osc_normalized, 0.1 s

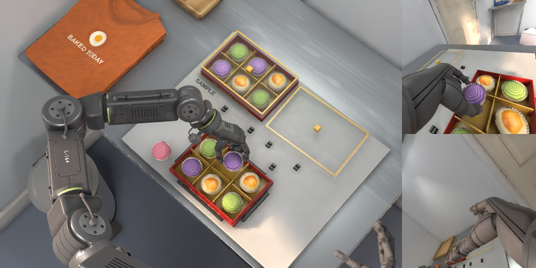R 518 -108 1135, 2 100 -3, 100 -2 5, 81, tips 13 -10 103, 18 89 104, 3 90 105, -11 90 102, -24 88 86. L 473 253 884, -24 -38 -89, -85 52 0, 30, tips 12 -9 105, 13 -68 106, 5 -37 56, -9 -35 50, -18 -34 45. Camera 155 -202 2333, 18 35 -92, 82 -57 -5

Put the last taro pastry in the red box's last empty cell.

[0.000, 0.000, 0.000, 0.000, 0.000, 0.000, -1.00, 0.000, 0.000, 0.000, 0.000, 0.000, 0.000, 0.000, 0.000, 0.000, 0.000, 0.000, 0.000, 0.000, 0.000, 0.000, -0.002, 0.004, -0.004, 0.000, 0.000, 0.000, 0.61, 0.000, 0.000, 0.000, 0.000, 0.000, 0.000, 0.000, 0.000, 0.000, 0.000, 0.000, 0.000, 0.000, 0.000, 0.000]
